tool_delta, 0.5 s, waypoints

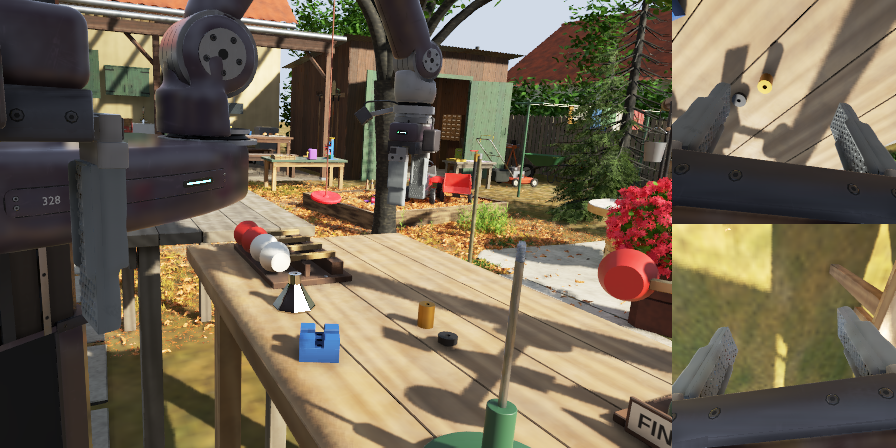R -146 87 192, 0 100 0, 77 0 64, 94. L 130 128 889, 0 100 0, 46 0 89, 94. Base. Camera 349, 1 21 98, 100 -5 0

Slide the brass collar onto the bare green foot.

R501498500500500500500 L484490534498513518500 B500500500
